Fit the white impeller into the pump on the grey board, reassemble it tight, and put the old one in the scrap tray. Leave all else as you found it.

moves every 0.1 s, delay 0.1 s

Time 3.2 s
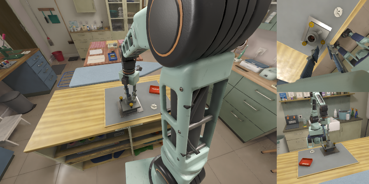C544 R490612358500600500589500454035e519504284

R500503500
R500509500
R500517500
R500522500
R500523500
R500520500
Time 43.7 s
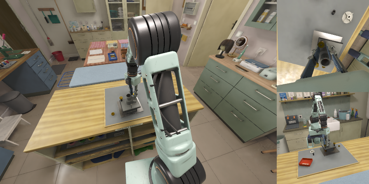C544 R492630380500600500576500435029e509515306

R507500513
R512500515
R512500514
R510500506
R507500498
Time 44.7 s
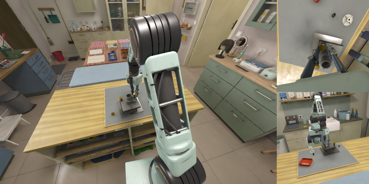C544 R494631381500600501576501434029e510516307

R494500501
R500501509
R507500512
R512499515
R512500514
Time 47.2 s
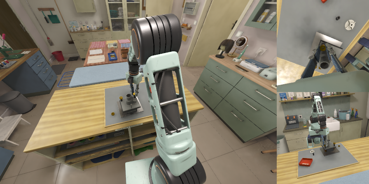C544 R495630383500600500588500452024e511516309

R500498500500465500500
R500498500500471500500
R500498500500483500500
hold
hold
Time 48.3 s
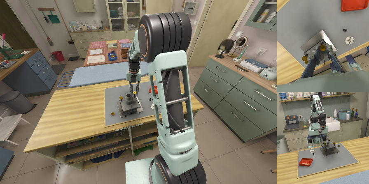C544 R496626383500600500600500498024e515515308

R530498511500502500500
R535512512500502500500
R531526511500503500500
R522537508500503500500
R514543505500502500500
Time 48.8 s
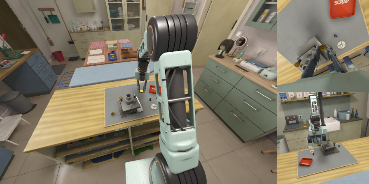C544 R510629388500600500600500494024e520517312

R507541502501502499500
R502535500
R500526500501501500500
R500519500
R500513500
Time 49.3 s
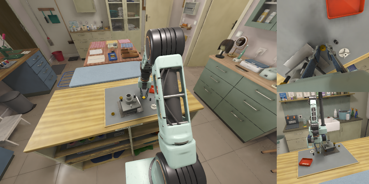C544 R514649389500600500600500491024e519524321

R500508500
R500505500
R500503500
R500502500
hold
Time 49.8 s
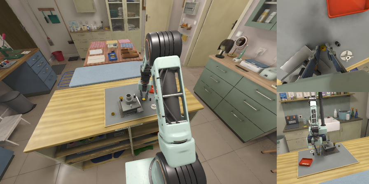C544 R514654390500600500600500491024e519526323

hold
R500501500500500500511
hold
hold
hold
hold
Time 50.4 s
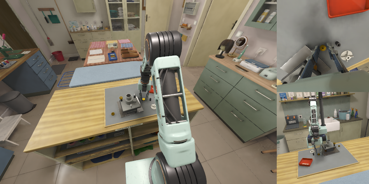C544 R514653390500600500600500491034e519526323

hold
R500496499
R500490499
R500481500
R500472501
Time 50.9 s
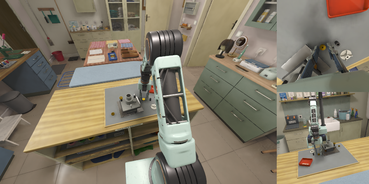C544 R514652389500600500600500491035e519525322

R498462500500502500500
R495457498499503500500
R488454496499504500500
R481458494500504500491
R473470490500503500500
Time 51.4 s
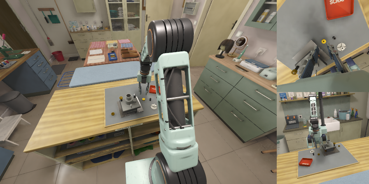C544 R511631389500600500599500487035e520517313

R468483488499503500500
R470496490499503500500
R475503492500502500500
R485507495500501500500
R493507497
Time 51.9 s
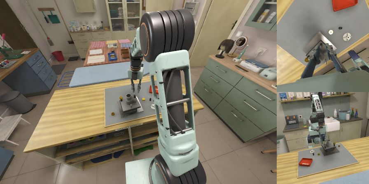C544 R496623383500600500598500481026e515514307

R498505499
hold
hold
hold
R500503500
R500507500
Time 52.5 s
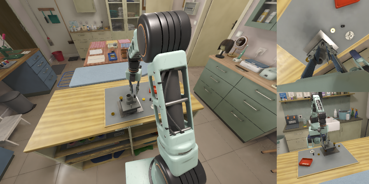C544 R495625383500600500598500481026e514515307

R500513500
R500517500
R500517500
R500514501500501500500
R501510500
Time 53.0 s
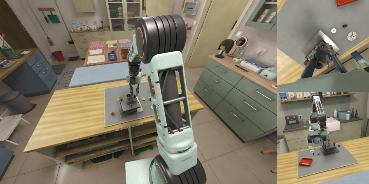C544 R495632383500600500598500481026e513516310

R501507500
R500503500
hold
R500500500500500500483
hold
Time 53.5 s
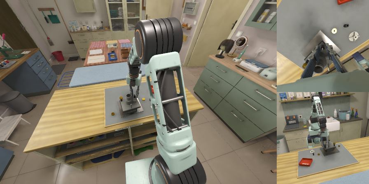C544 R495635383500600500598500480026e513518311

hold
hold
hold
hold
R500500500500500500495
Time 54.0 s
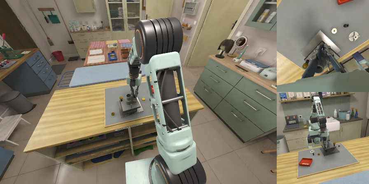C544 R495635383500600500598500480013e513518311

hold
hold
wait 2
R500495500
R500490500
R500485500
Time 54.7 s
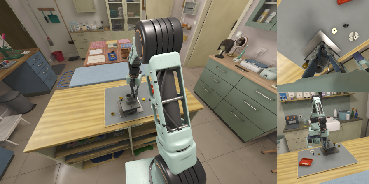C544 R495635383500600500598500480013e513517311

R500482500
R500480500
R501480501500499500500
R504482505500497500500
R510486511500495500500
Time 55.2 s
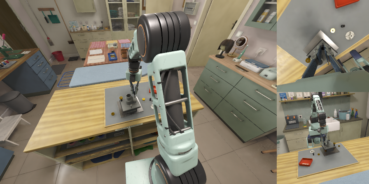C544 R495625383500600500598500481013e514515307

R520493521500492500500
R528501529500489500500
R531512533500487500500
R531522532500487500500
R525533526501487500500
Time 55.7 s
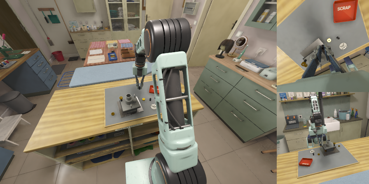C544 R506623395500600499600500498013e519519315

R518541519501487500500
R510542511501489500500
R504538505501491500500
R502530501
R501522500
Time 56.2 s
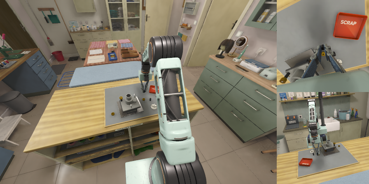C544 R515645404500600499598500521013e522532329

R500514500
R499509500
R500506500
R500504499
hold
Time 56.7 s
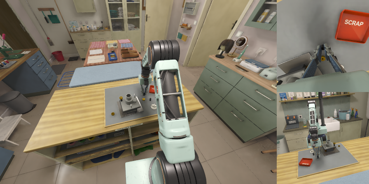C544 R515651404500600500598500521013e522534331

hold
R500501500500499500513
hold
R500501500500500500500
hold
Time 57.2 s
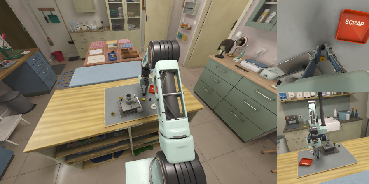C544 R515651404500600500598500521026e522534331

hold
hold
R500495500
R500489500
R500479500500499500500
R500469500500497500500
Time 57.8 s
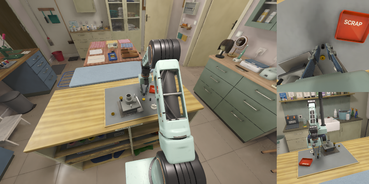C544 R515648404500600500598500521026e522533330

R498459499500495500500
R494453497500494500500
R487452492500494500500
R480456487500493500509
R472464481499493500500
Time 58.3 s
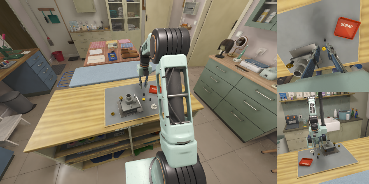C544 R510623401500600501595500532026e522521319

R466474477499493500500
R463484475499494500500
R462491475500494500500
R463496476500494500500
R464499476499494500500
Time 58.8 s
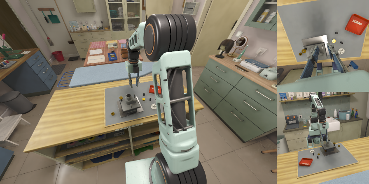C544 R490614387500600501590500543035e517515309

R461500474499494500500
R460502473500494500500
R465506476500494500500
R472513482500495500500
R483520489499496500500
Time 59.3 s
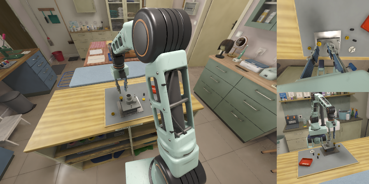C544 R473616375500600501585499552035e513513304

R493523495499496500500
R499519499500497501500
R500512500
R500505500
hold
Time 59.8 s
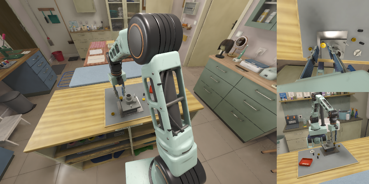C544 R470625373500600500583500557035e510515306

R500500500
hold
hold
R500503501
R500506501
R501510501
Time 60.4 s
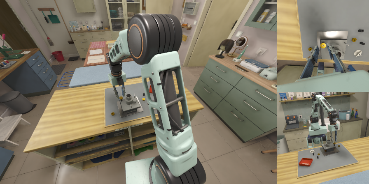C544 R470626373500600500583500556035e510515307

R501511501500500500494
R500510500
R500507500
R500504500
R500501500
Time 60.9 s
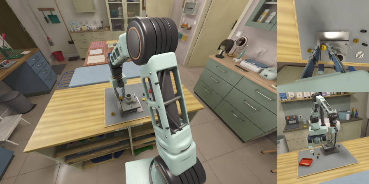C544 R470631374500600500583500556029e509517309

hold
R500500500500500500486
R500500500
hold
hold
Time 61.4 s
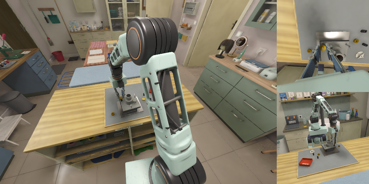C544 R470631374500600500583500556024e509517309

hold
hold
R500500500500499500500
R500500500500495500500
R500500500500491500500
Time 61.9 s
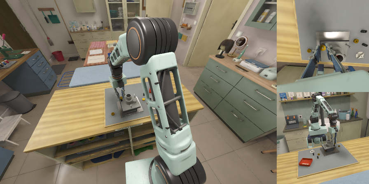C544 R470631374500600500581500559023e509517309

R500500500500493500500
hold
hold
R500500500500480500500
R500500500500462500500
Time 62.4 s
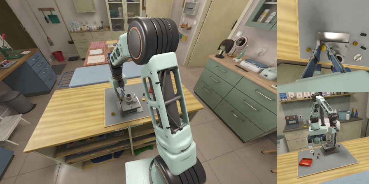C544 R470631374500600500575500566023e510517309

R500500500500455500500e506500503
R500500499500455500500
R500500499501456500500
R500500499501458500500
R500500499500474500500
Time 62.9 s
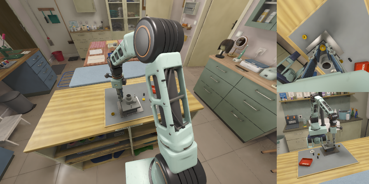C544 R470631374500600500495500600023e514518312

R500500499500491500500
hold
hold
R500500499501501500510
R500500499501501500506
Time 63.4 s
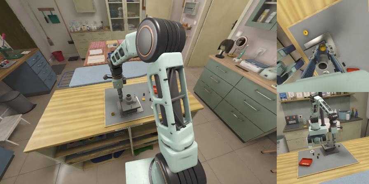C544 R470631374500600500486500599023e515518312

R500499500500500500500
hold
hold
hold
R500500501500505500500
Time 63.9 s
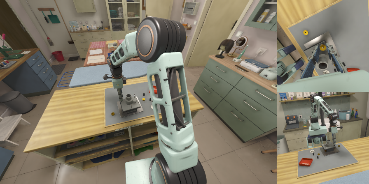C544 R470631374500600500486500599029e515518312

R500501503500512500500
R504501502500516500500
R511500500500517500500
R512499497500513500500
R506499494
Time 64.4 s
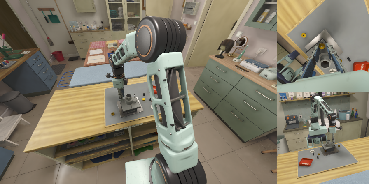C544 R473631374500600500512500599029e515517311

R496500494
R488500497
R484500500
R481500500
R485500502
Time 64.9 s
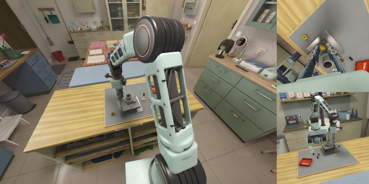C544 R469631373500600500513500599030e513517310

R492500505
R501500505
R511500503
R517500500
R518500498
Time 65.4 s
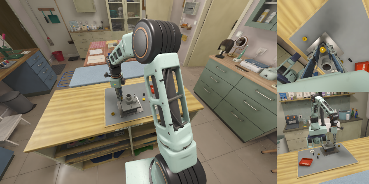C544 R469631374500600500513500599030e512518312

R515500497
R506500493
R497500494
R488500497
R483500500
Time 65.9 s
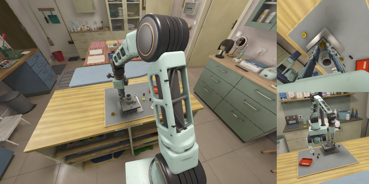C544 R472631373500600500513500599029e515516310

R481500500
R484500502
R491500505
R502500506
R512500503
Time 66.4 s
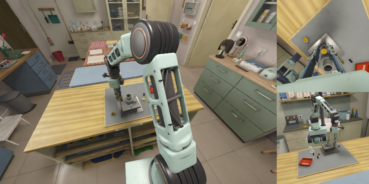C544 R467631375501600500513500599029e512519313

R516499499
R518499498
R515500497
R506500493
R496500493
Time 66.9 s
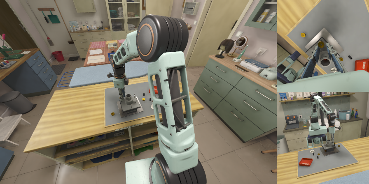C544 R474631373500600500513500599029e515517311

R488500497
R482500500
R480500500
R484500502
R492500505
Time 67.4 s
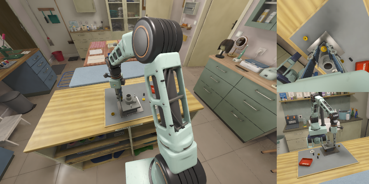C544 R467631373501600500513500599029e512517311

R502500505
R512500503
R516499500
R518499498
R515500497
